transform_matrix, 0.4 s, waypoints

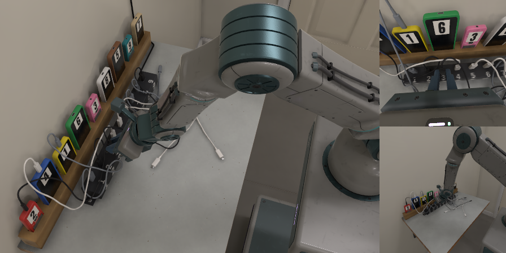R 632 80 69, 68 1 -73, 1 -100 0, 15. Base. Camera 281 528 891, 18 -55 -81, -95 -31 -1
matrix: 0.730 0.014 0.683 0.632 0.012 -1.000 0.008 0.080 0.683 0.002 -0.731 0.069; gripper: 0.015
base: 0.000 0.000 0.000

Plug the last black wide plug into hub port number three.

matrix: 0.728 0.014 0.686 0.642 0.011 -1.000 0.009 0.079 0.686 0.001 -0.728 0.067; gripper: 0.000
